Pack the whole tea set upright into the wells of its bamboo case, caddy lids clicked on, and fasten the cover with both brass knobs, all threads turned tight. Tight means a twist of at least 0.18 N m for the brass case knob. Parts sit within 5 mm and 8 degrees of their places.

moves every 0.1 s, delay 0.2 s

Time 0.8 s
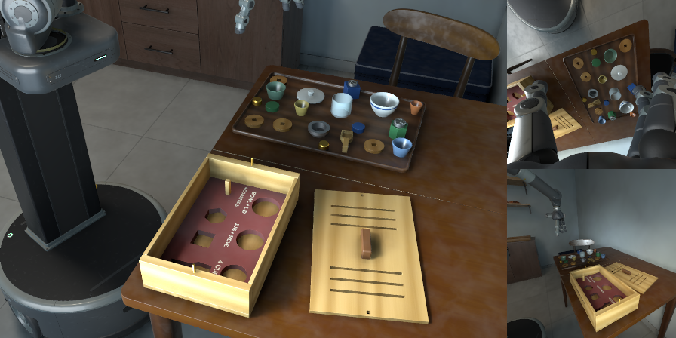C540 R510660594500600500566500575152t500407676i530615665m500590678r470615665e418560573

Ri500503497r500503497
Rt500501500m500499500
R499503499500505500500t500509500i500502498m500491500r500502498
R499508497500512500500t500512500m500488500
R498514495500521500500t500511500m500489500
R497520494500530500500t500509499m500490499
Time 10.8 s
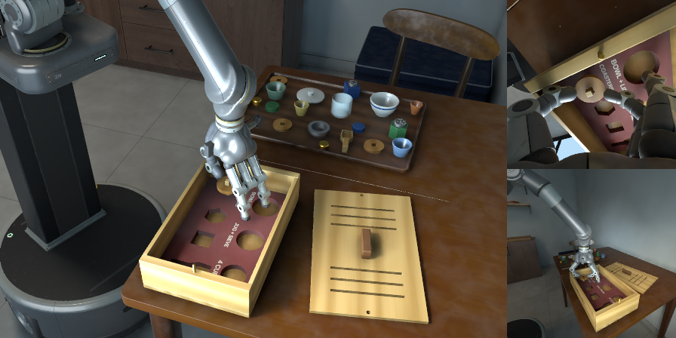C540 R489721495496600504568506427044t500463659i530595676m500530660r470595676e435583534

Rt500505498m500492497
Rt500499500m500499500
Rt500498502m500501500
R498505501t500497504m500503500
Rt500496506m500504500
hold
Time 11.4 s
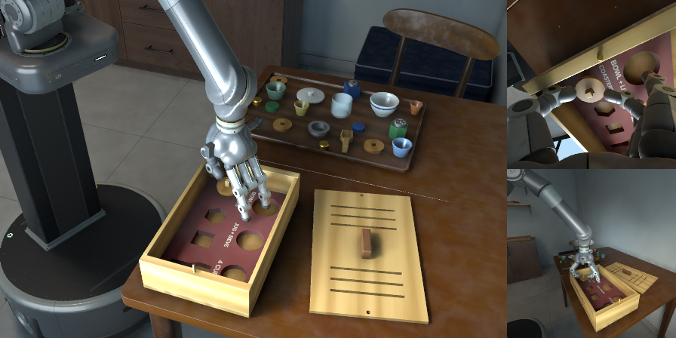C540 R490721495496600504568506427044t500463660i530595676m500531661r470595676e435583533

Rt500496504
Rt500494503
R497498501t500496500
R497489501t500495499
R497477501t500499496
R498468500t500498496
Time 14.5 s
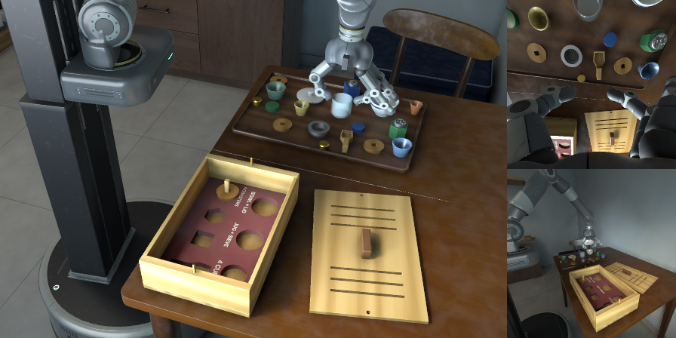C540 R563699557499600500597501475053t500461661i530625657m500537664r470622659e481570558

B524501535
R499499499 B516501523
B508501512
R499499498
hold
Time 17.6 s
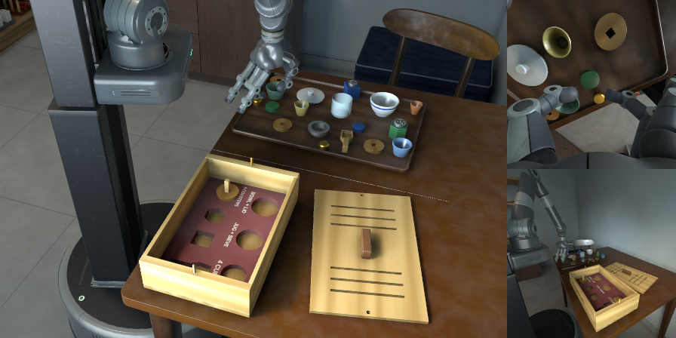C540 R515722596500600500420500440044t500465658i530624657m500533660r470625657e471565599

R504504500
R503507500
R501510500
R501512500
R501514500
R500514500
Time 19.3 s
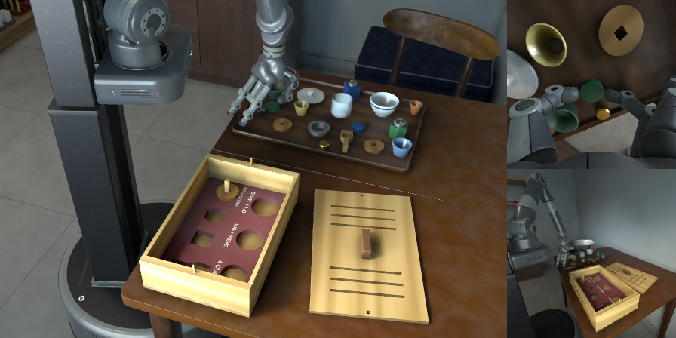C540 R517733596500600500420500440038t500469658i530624657m500530660r470625657e482571600

Rt500512494i500493506m500478489r500493506
Rt500518491i500492506m500471484r500493506
Ri500492506m500474487r500492506
R500499500t500519491i500492506m500473486r500492506
R500491500i500492505r500492506
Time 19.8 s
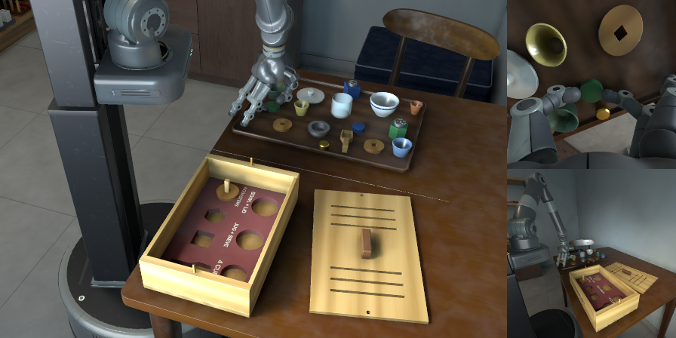C540 R517733596500600500420500440033t500470657i530619662m500527658r470619662e482571600

R501480499i500492505r500492505
R503469498i500492505m500472486r500492505
R510464497i500492505m500473487r500493505
R527471490t500517491i500492504m500475488r500492504
R544481483i500491504m500476488r500495502
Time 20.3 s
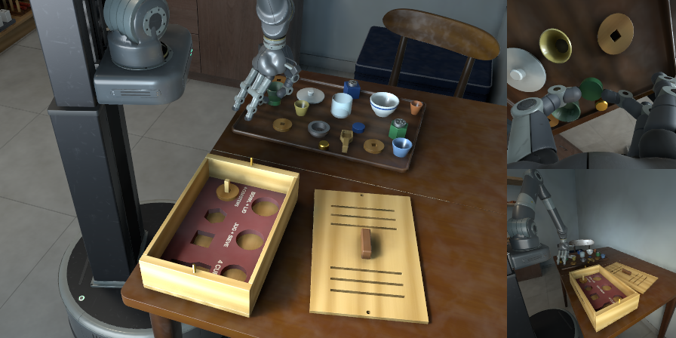C540 R517725595500600500420500440032t500471658i530607670m500526659r470607670e474566599

R554489480t500515492i500493504m500478490r500500499
R556494479t500514492i500495503m500480490r500497501
R556496478t500513493m500481491r500494503
R556496478m500482492
R556496478
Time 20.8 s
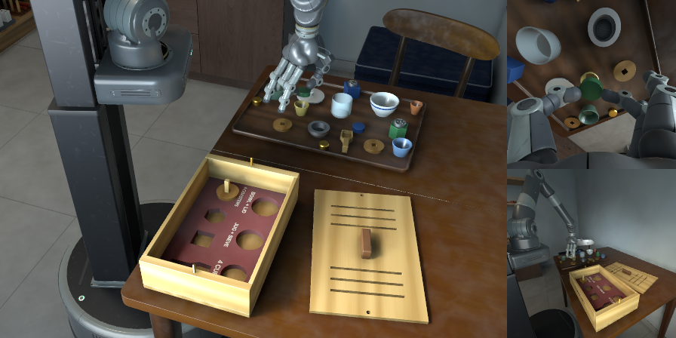C540 R540714587500600500420500440032t500471658i530596676m500526659r470602673e480568597

R555496479t500512493m500483492
R555496479
R554496479
R551497480
R548498482
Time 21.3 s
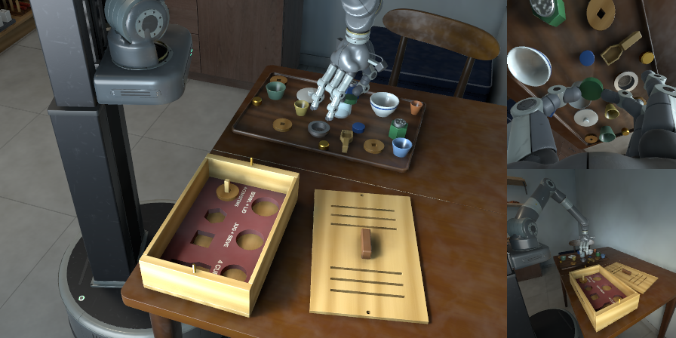C540 R571712576499600500420499440032t500471658i530595676m500526659r470595676e498580594

R542500484
R535503487
R528506490
R521509493
R512509495
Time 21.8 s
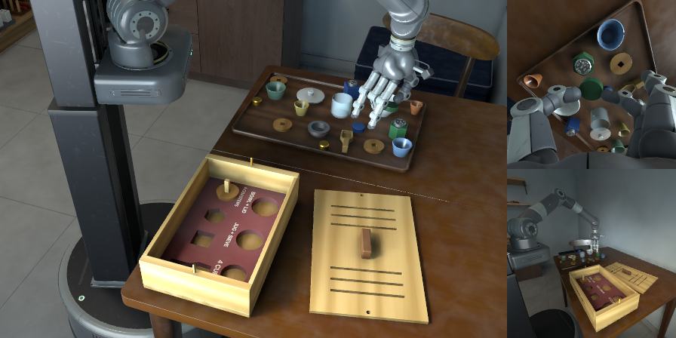C540 R596712566499600500420499440032t500471658i530595676m500526659r470595676e513595587

R505508497
hold
R500502500
hold
hold
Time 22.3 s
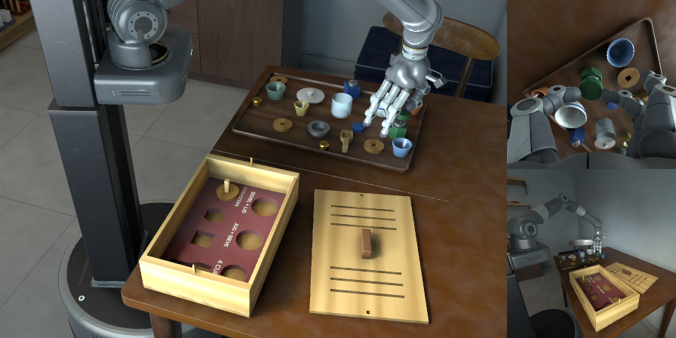C540 R602716564500600500420500440032t500471658i530595676m500526659r470595676e517601585

hold
R499502500503500497500
R498505500504501495500
R498507499503501496500m500484493r500499500
R500508500
R500506500
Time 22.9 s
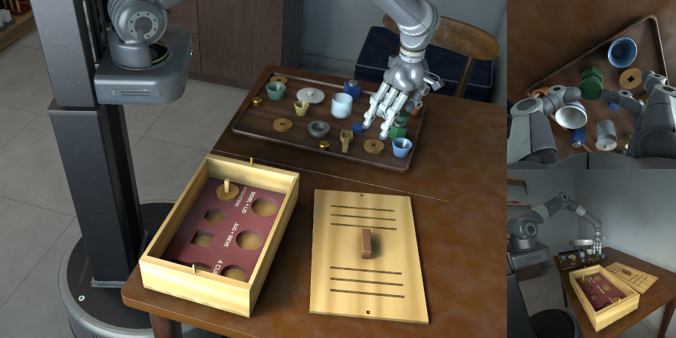C540 R602717564504600503420505441032t500471658i530595676m500526659r470595676e517599584

R500503500
R500502500
R500503500
R500504500
R500505500
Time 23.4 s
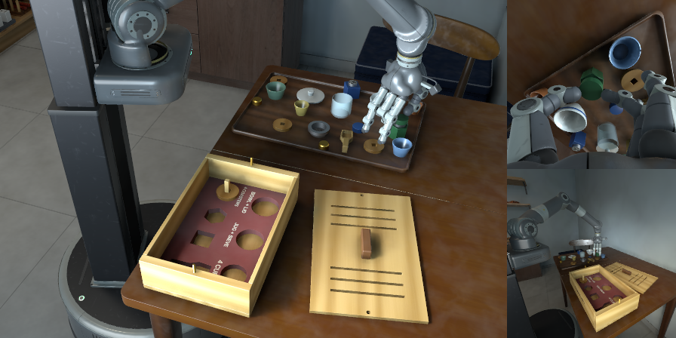C540 R602720564505600504420507441032t500471658i530595676m500526659r470594676e517600583

hold
hold
Rt500513493m500482493
hold
R500501500
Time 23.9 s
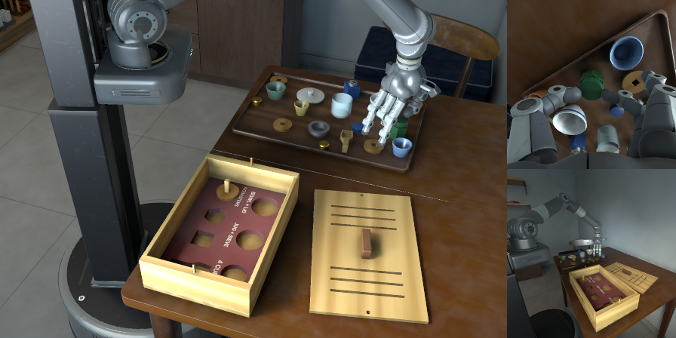C540 R602722564505600504419507441032t500471658i530595676m500526660r470594676e518600583

R500505500
R500508500
R499510500
R499513500t500513494m500479491
R499514500t500514494m500477488
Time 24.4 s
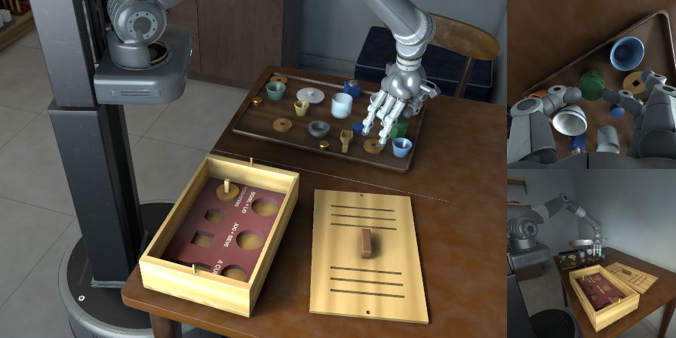C540 R602722564506600504420507441033t500471657i530595676m500527660r470594676e518601583

R499514500t500516493m500473486
R499514500t500517493m500472486
R499512500t500518493
R498505499m500471486
R498497499
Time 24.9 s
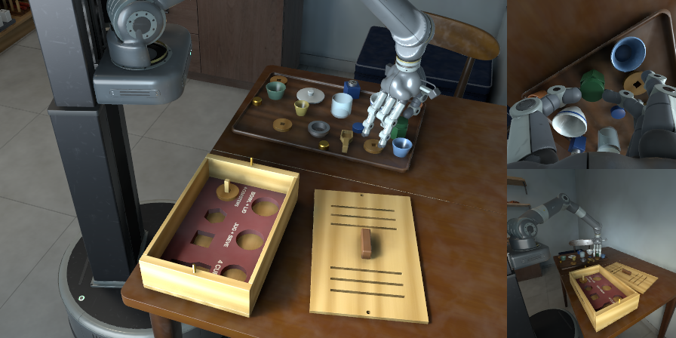C540 R602723564507600504420508441033t500471656i530595676m500528658r470594676e518601583

R499491499
R499486500
R500484500t500517491m500474486
R500487500t500516491m500476487
R500493500t500515492m500477488
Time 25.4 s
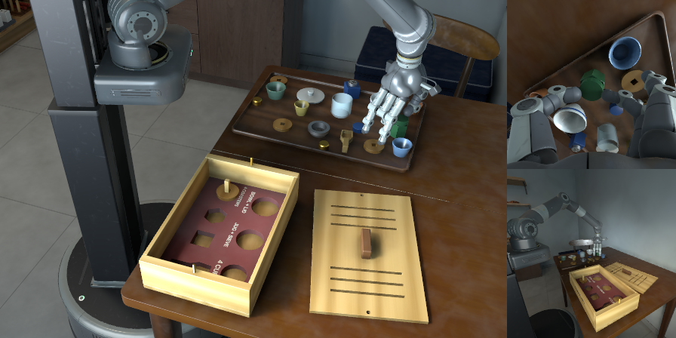C540 R602720564505600504420507441032t500471658i530595676m500527659r470594676e517599583

Rm500478489
Rt500514493m500479490
hold
R499498499m500480490
R495492496500498500500t500513493m500480491
R488485492500497500500
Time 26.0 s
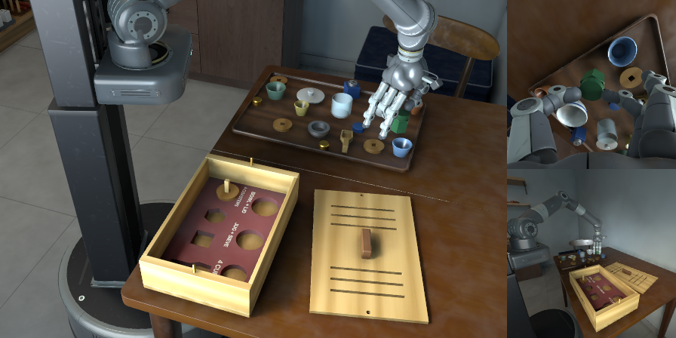C540 R602716564505600504419507441032t500471658i530595676m500527659r470594676e516597583

R475482482500494500500
R463484474500490500500
R455487468501489500500
R452490466501488500500
R451493466501487500500
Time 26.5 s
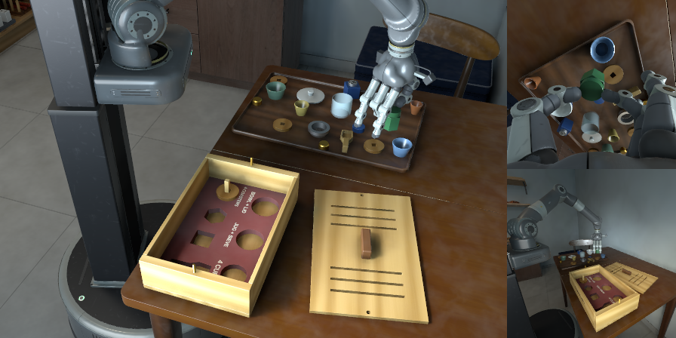C540 R592709557505600505426507433032t500471658i530595676m500527659r470594676e509586579

R450494465500487500500
R450493465500487500500
R451493465501487501500
R451494465501488501500
R451494465500488501500m500481491
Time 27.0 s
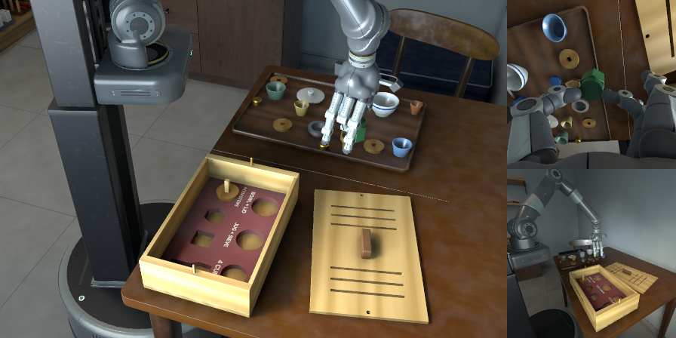C540 R565705537506600507444509417032t500471658i530595676m500527659r470594676e496569566

R451493465500487501500
R451493465501487500500
R451494464501488500500
R451494465501488501500
R451493466500487501500
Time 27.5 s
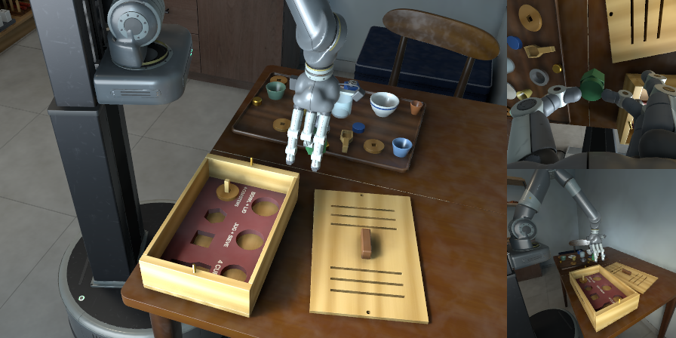C540 R538701518504599510466511406032t500471658i530595676m500527659r470594676e482560552

R451493465500487501500
R451493465501487501500
R451494465501487501500
R453497465500488501500
R454501467500488501500
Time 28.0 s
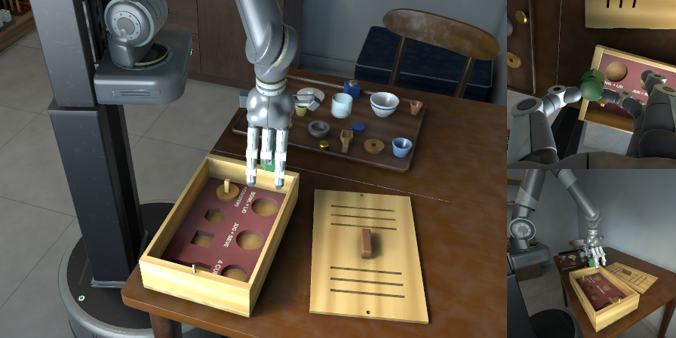C540 R511698498502599512490512401032t500471658i530595676m500527659r470594676e470555542

R459509471501489501500
R466517476501491501500
R476523482500494501500
R484526489499496501500
R491524494
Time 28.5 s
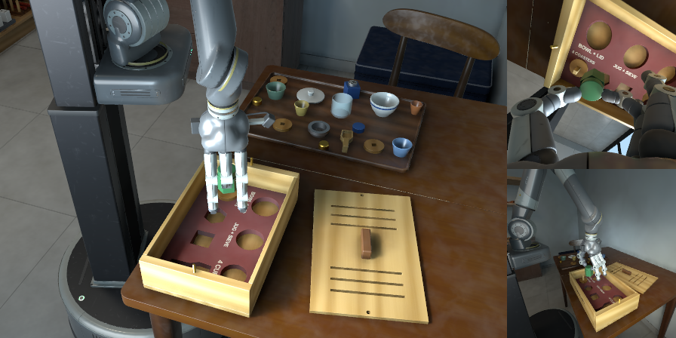C540 R487701481499599514511514402032t500471658i530595676m500527659r470594676e468556532

R496521497499499500500
R498515499
R500509500
R500504500
hold
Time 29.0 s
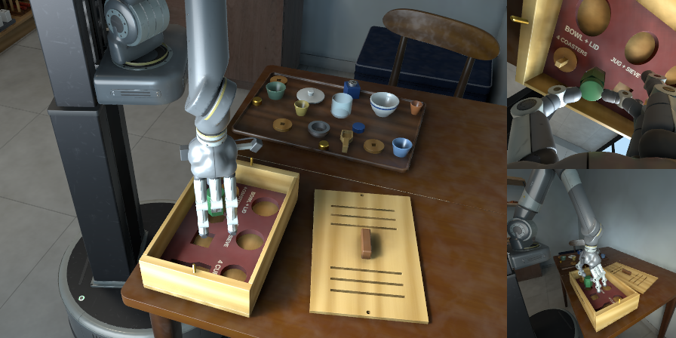C540 R482713478498599513515513402032t500471658i530595676m500527659r470594676e474562522

hold
hold
hold
R499501500
R498502499500499500500
R498503499
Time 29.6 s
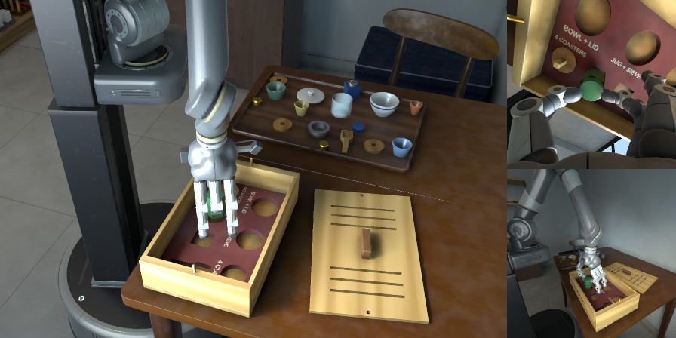C540 R482714478498599513515513402032t500471658i530595676m500527659r470594676e475563522

R499503499t500514492m500481492
R500502500
R501503500
R500507501
R500510500
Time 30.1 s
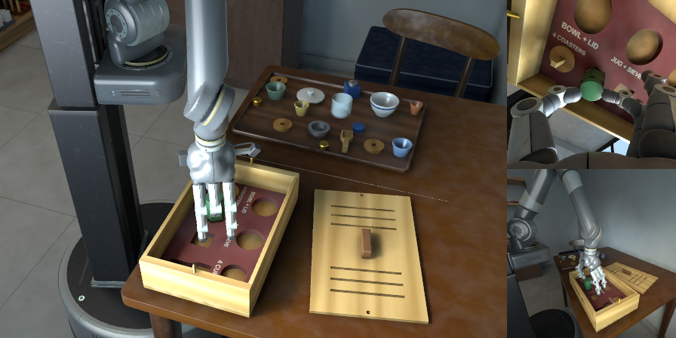C540 R482716477498599513516513402032t500471658i530595676m500527660r470594676e475563521

R500509500
R500506500
R500503500
hold
Rt500513493m500482493
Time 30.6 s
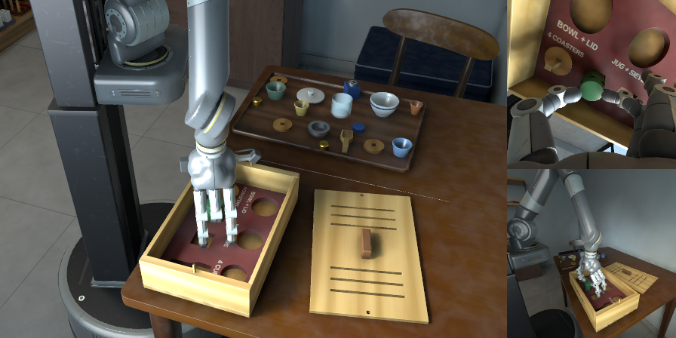C540 R482720477498599513516513402032t500471658i530595676m500527660r470594676e477566518

hold
Rt500510495m500486495
Rt500503498m500495498
Rt500499500m500501500
Rt500498500m500502500
Rt500496500m500504500
Rt500495500m500504500
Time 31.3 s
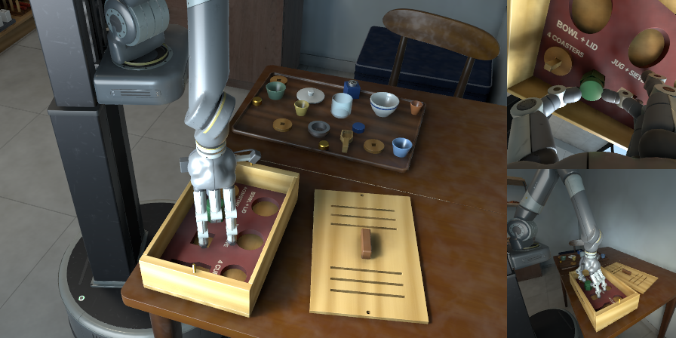C540 R482720477498599513516513402033t500471658i530595676m500527660r470594676e477566518

Rt500491504i500515492m500510506r500514493
Rt500492505i500519489m500508505r500520489
Ri500523485r500522486
Ri500516489r500516489
R500498500i500511492r500512491
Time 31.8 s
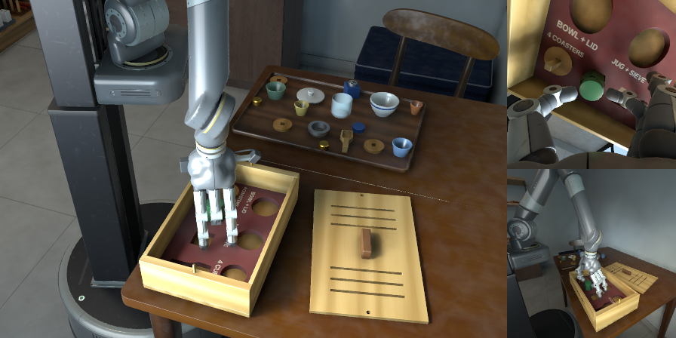C540 R482720477498599513516513402050t500463661i530606671m500537664r470605671e477566518

R501489501i500506495r500507494
R504479504500501500500i500503497
R515470511499503500500r500502498
R528468520499505500500
R540477528499507500500
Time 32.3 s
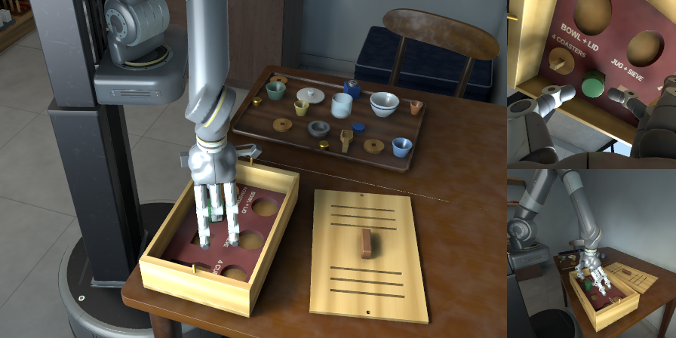C540 R482715478498599513515513402055t500460663i530623658m500538665r470623658e475563521

R548490533499508500500
R552500535499509500500
R552504535499509500500t500500501
R551506535498509500500
R550506535498509499500
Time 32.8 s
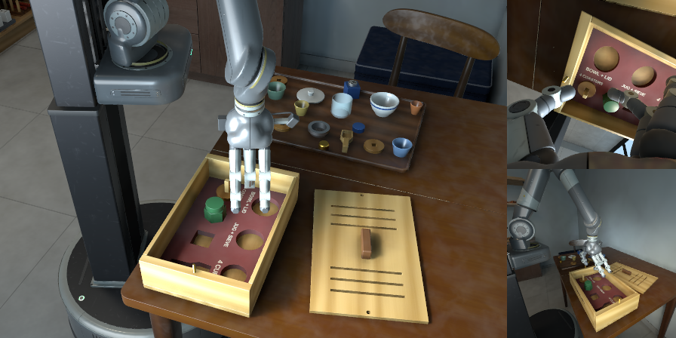C540 R504706493500600510502510401055t500460663i530624657m500538665r470625657e475558538

R551506536499509499500
R551506536499509500500
R551506535498509500500
R551506535498509499500
R550506536499509499500
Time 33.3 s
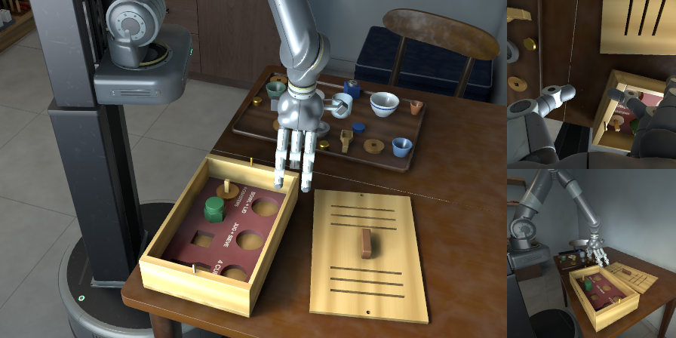C540 R532709513500600507484507401055t500460664i530624657m500538665r470625657e487563551

R551506536499509500500
R551506535498508500500
R550506535498508499500
R548508533499508499500
R545510530499508500500
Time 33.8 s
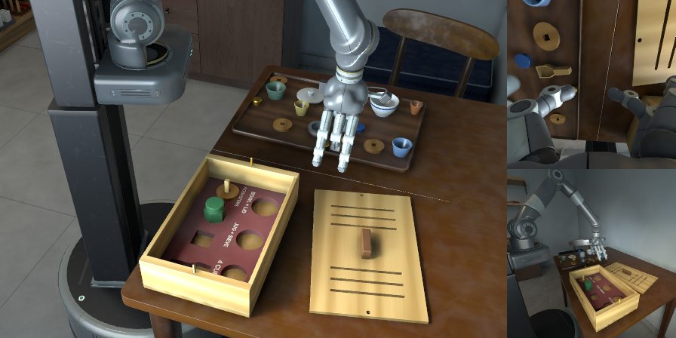C540 R560713533500600503467503405055t500460664i530624657m500538665r470625657e500573566

R537513525499507500500
R528514519500505499500
R516513511500503499500
R508511504
R502506501
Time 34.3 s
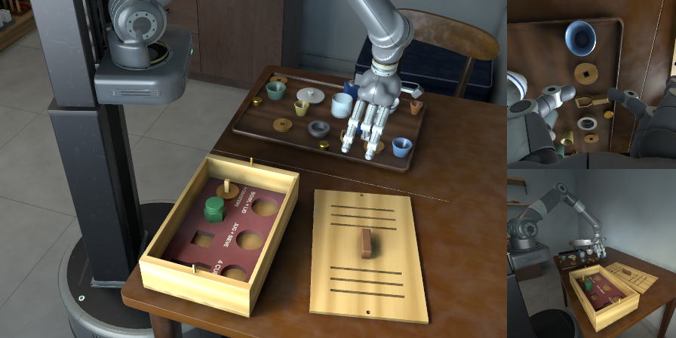C540 R582719549499600501455500411055t500460664i530624657m500538665r470625657e511588578

hold
hold
R500500500
hold
hold
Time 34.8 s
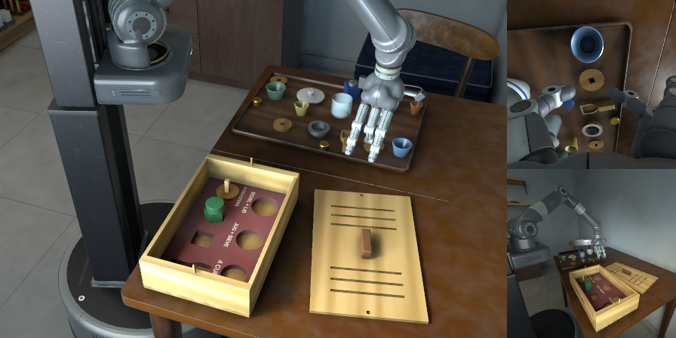C540 R584722550500600501454501411055t500460664i530624657m500538665r470625657e513590578

R500509500
R500518500
R500521499
R500517499
R500513500
R501508500
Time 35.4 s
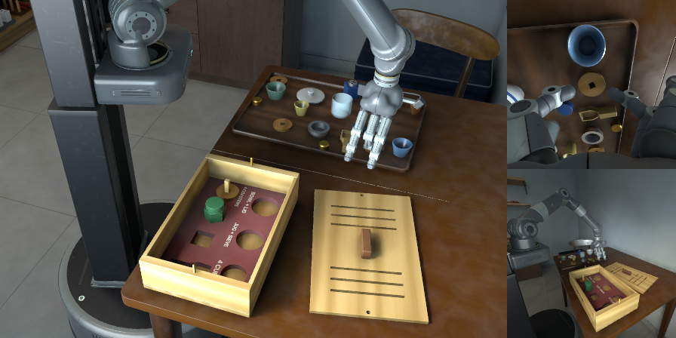C540 R584728550500600501454501411055t500460664i530624657m500538665r470625657e515594578

R500504500
hold
hold
R500501500t500505494m500495495
R500502500
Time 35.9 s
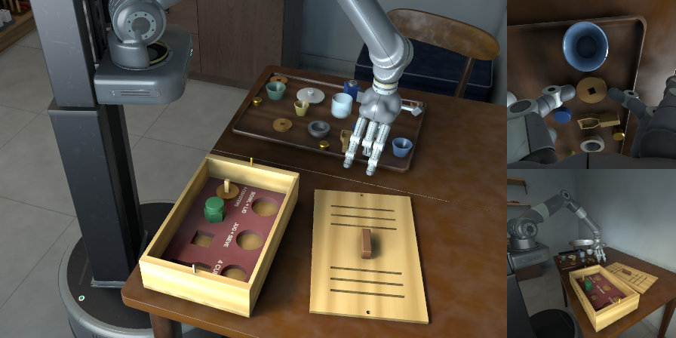C540 R584732550500600501454501411055t500460664i530624657m500538665r470625657e517596578

R500502500m500495496
R500502500t500501500m500501500
Rt500500503i500498502m500496499r500497502
Ri500495505m500496500r500494505
Rt500501501i500494505m500495498r500494505
